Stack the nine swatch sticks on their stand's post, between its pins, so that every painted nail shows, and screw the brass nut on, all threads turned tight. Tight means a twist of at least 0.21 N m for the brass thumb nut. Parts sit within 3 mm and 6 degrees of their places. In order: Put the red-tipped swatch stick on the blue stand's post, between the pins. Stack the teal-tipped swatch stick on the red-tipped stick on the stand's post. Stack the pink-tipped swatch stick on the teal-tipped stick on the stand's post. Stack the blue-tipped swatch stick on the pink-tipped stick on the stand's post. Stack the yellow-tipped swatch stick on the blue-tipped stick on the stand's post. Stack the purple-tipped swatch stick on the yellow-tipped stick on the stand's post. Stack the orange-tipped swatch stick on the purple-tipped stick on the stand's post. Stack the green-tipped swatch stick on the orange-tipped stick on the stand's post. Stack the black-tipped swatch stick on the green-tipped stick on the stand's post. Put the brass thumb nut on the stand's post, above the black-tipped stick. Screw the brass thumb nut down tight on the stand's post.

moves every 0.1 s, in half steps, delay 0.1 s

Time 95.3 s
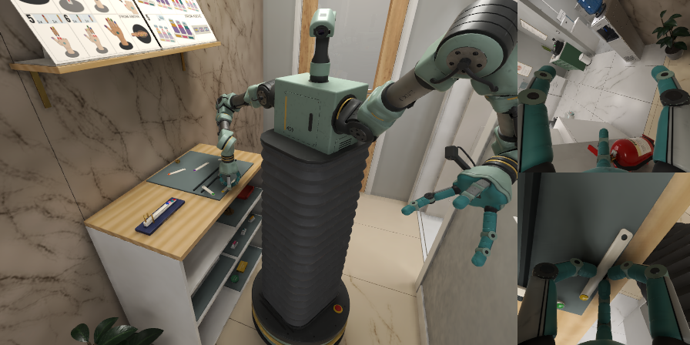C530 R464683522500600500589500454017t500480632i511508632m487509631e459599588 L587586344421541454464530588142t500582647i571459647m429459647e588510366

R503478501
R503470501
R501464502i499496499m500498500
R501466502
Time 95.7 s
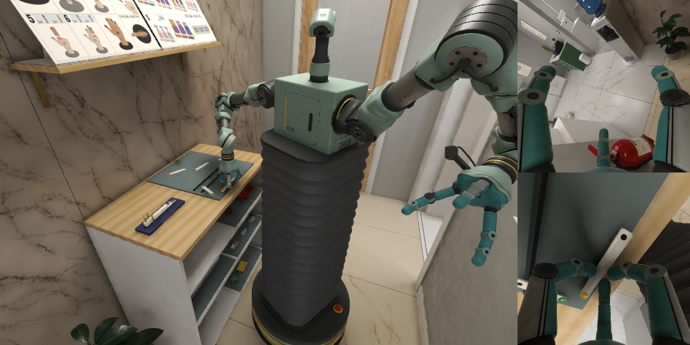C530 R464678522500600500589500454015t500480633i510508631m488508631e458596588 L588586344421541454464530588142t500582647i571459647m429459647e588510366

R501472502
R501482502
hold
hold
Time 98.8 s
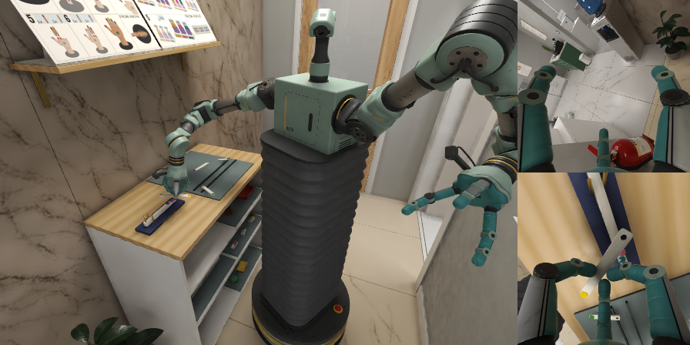C530 R405664475490599493448501585015t500480633i509508631m488508631e430594547 L587586344421541454464530588142t500582647i571459647m429459647e588510366

R416494439513396476500e456434361
R431494450509416478500e472452368
R449496463506436481500
R469500479503462486500
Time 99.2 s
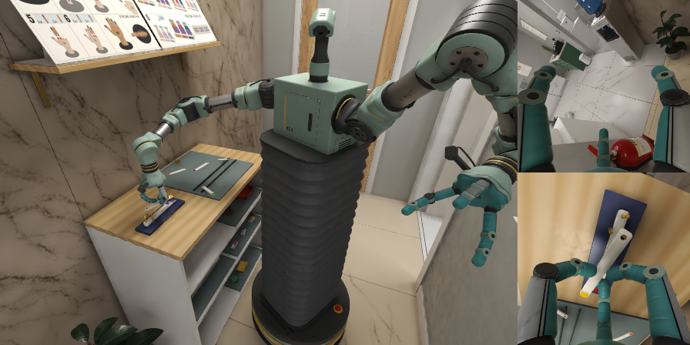C530 R393664466507600499412507547015t500480633i509508631m488508631e424585525 L587587343421541454464530588142t500582647i571459647m429459647e588510366

R487504492501480491500
R498506501
hold
R503502503
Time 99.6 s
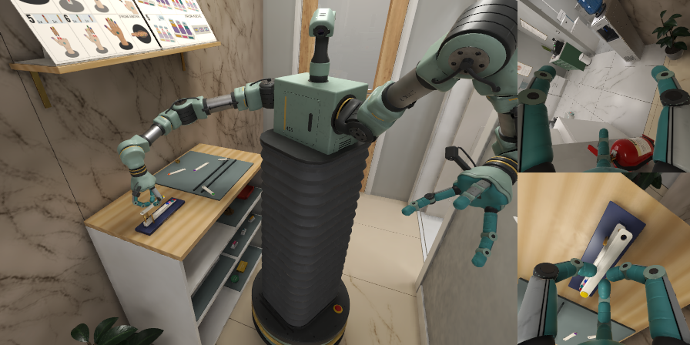C530 R391665465511599500409510539015t500480633i509508631m488508631e424586520 L588587344421541454464530588142t500582647i571459647m429459647e588510366

hold
hold
R502502499504500499500
R503506501
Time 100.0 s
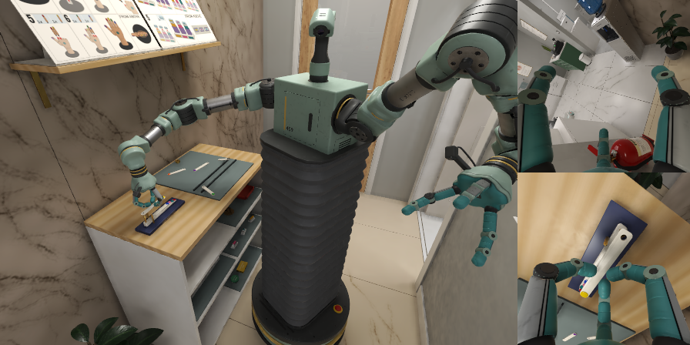C530 R391666464511599501409510539015t500480633i509508631m488508631e424586519 L588586344421541454464530588142t500582647i571459647m429459647e588510366

R503508501504500499500
R501508504
R503508501
R503506503
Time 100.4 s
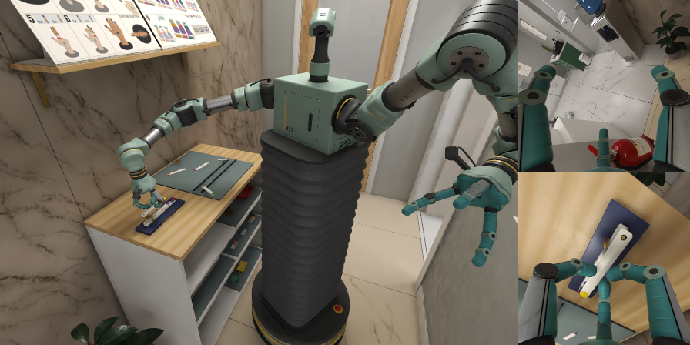C530 R391668464512599502409510539015t500480633i509508631m488508631e424587517 L588586344421541454464530588142t500582647i571459647m429459647e588510366

R503504503
hold
hold
R501498502
hold
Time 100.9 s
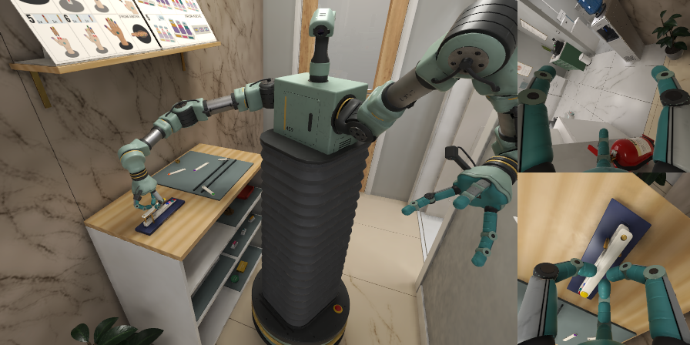C530 R391668464512599502409510539015t500480633i509508631m488508631e424587517 L588586344421541454464530588142t500582647i571459647m429459647e588510366

hold
R501502502502500499500
R501506502
R503514501502502499500
R503522503
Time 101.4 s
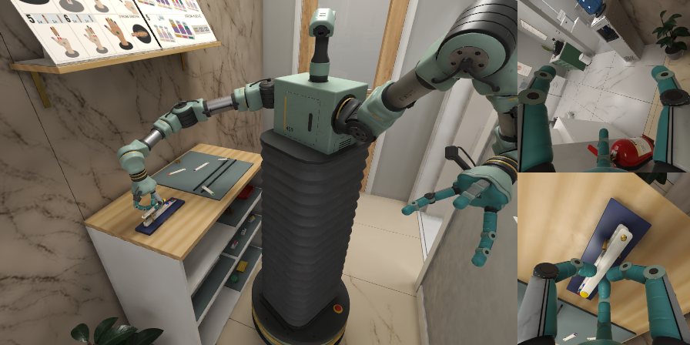C530 R391670464512599503409510540015t500480633i509508631m488508631e425588516 L588586344421541454464530588142t500582647i571459647m429459647e588510366

R501526504
R501526504
R501520502
R503514501
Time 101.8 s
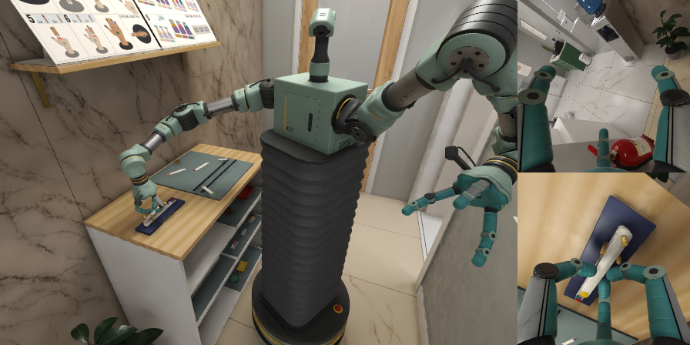C530 R391675464512599503409510540015t500480633i509508631m488508631e425591515 L588587344421541454464530588142t500582647i571459647m429459647e588510366

hold
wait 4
R501496504
hold
R501496504
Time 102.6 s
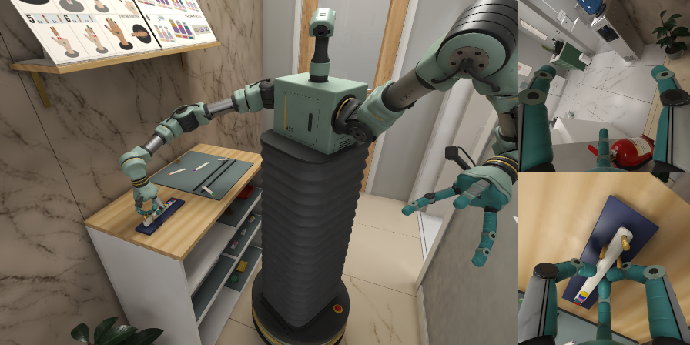C530 R391675464512599503409510540015t500480633i509508631m488508631e426591514 L588586344421541454464530588142t500582647i571459647m429459647e588510366

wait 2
Rt500503498i500498499
Rt500500499i505500501m496501501
Rt500497500i509503502m493503502
Rt500496500i511504502m492504502
Rm494503501
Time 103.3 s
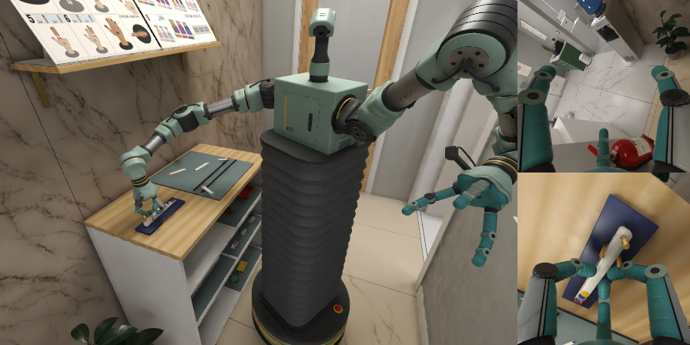C530 R391675464512599503409510540022t500479633i515509632m484509632e426591514 L588586344421541454464530588142t500582647i571459647m429459647e588510366

hold
hold
hold
R501492504
R501480504
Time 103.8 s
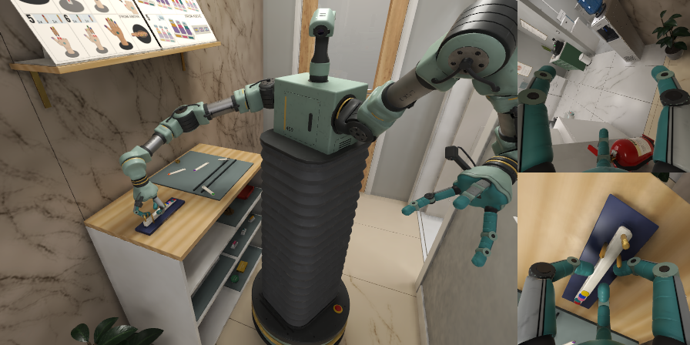C530 R391675464512599503409510540031t500476633i520512633m480512633e426591515 L588587344421541454464530588142t500582647i571459647m429459647e588510366

R503466509499504504500
R506456517499512509500
R514456540497532516500
R522462567495558521500
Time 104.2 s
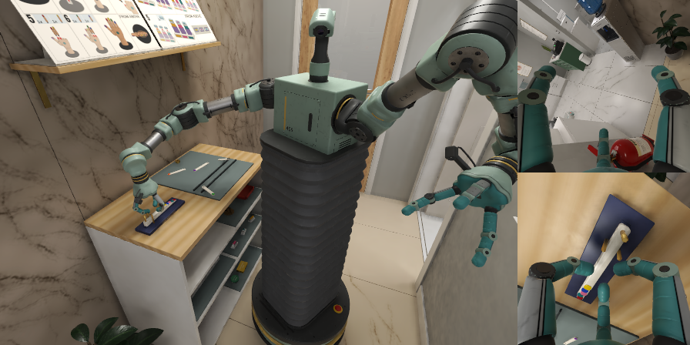C530 R392669467508600502412506546031t500476633i520512633m480512633e424587522 L588587343421541454464530588142t500582647i571459647m429459647e588510366

R530476595492582526500e513494644
R535486615489600529500e531508657
R536492625486610531500e543508657
R538492629482616528500
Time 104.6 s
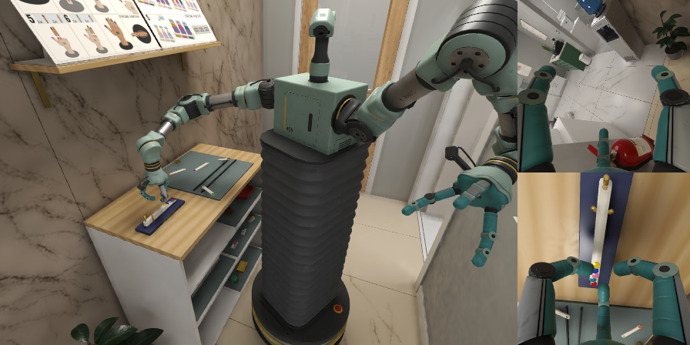C530 R396666482493600498441497580031t500476633i521512633m480512633e429587548 L588587344421541454464530588142t500582647i571459647m429459647e588510366

R538494631479618525500
R539496633480618520500
R539500633478620514500
R539502633478620510500
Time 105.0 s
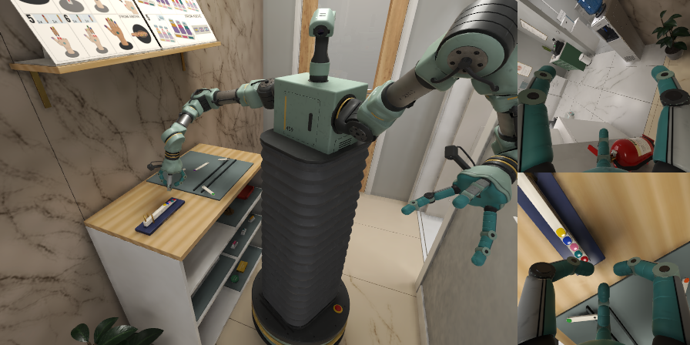C530 R402665507475597498515506599031t500476633i521512633m480512633e439584571 L588586344421541454464530588142t500582647i571459647m429459647e588510366

R539506633479620506500
R537506633477618502500
R535508632478618499500
R535510634478618493500
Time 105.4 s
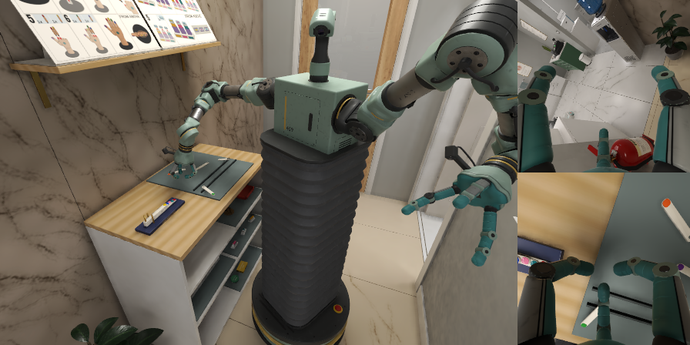C530 R408667530473596504575518564031t500476633i521512633m480512633e449577585 L587586344421541454464530588142t500582647i571459647m429459647e588510366

R535514632477618489500
R535516634478620485500
R535516632479618482500
R533516626480612480500
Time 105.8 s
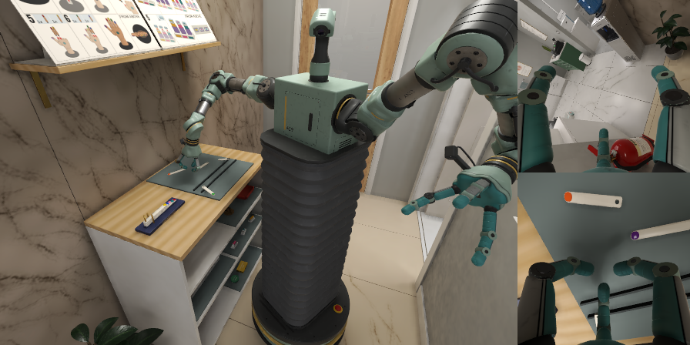C530 R414670550483598506598516507031t500476633i521512633m480512633e457568593 L587586344421541454464530588142t500582647i571459647m429459647e588510366

R527518611482598481500
R520520586485578482500
R515520558489552487500
R509520531495528491500
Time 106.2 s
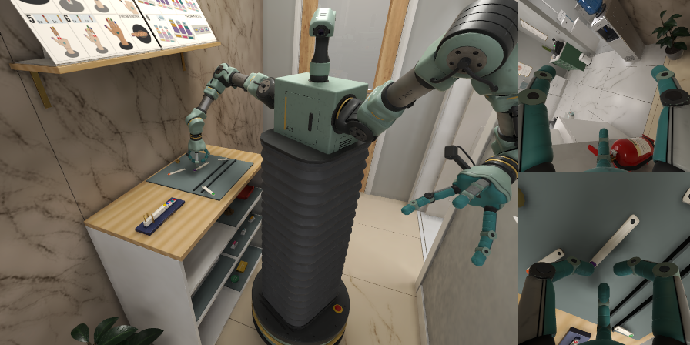C530 R418673568497600501588503452031t500476633i521512633m480512633e460564595 L587586344421541454464530588142t500582647i571459647m429459647e588510366

R505516513498512494500
R503512503
hold
hold
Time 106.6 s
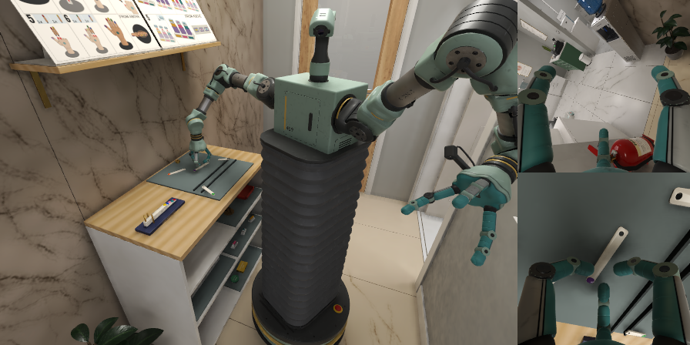C530 R419676570500600500583499445031t500476633i521512633m480512633e459565595 L587586344421541454464530588142t500582647i571459647m429459647e588510366

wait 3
R502498499
R501498497
hold
hold
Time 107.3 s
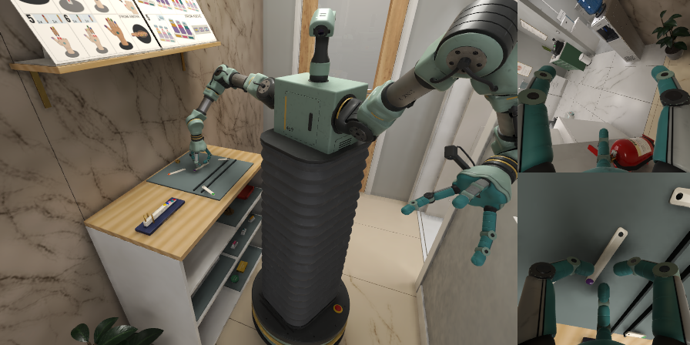C530 R419677570500600500583500445031t500476633i521512633m480512633e459565595 L587586344421541454464530588142t500582647i571459647m429459647e588510366

hold
R502508499
R501520497
R503528497
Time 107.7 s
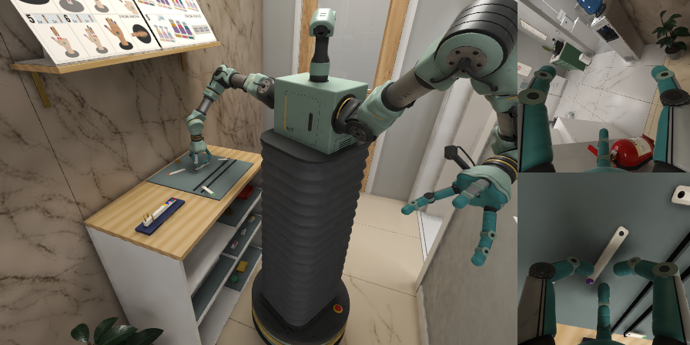C530 R419678570500600500583500445031t500476633i521512633m480512633e459566594 L587586344421541454464530588142t500582647i571459647m429459647e588510366

R502528499
R502520499
R503512501
R503504501
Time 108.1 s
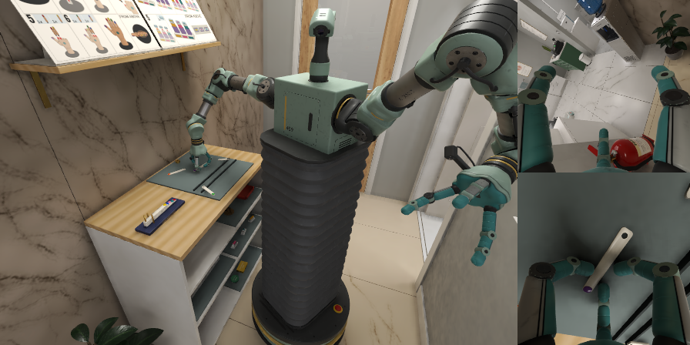C530 R419682570501600500583499445031t500476633i521512633m480512633e457569593 L587586344421541454464530588142t500582647i571459647m429459647e588510366

R503500501
hold
Rt500506500i496498500m504498500
hold
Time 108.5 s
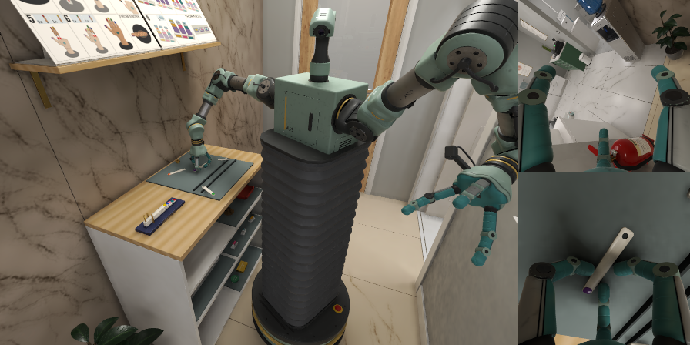C530 R419683570500600500583500445030t500477633i520512633m480511633e457569593 L587586344421541454464530588142t500582647i571459647m429459647e588510366

Rt500506500i496497500m504498500
Rt500504500i496497500m504497500
Rt500498500i496497500m504497500
Ri500500499m504497500
Ri501500499m505497499
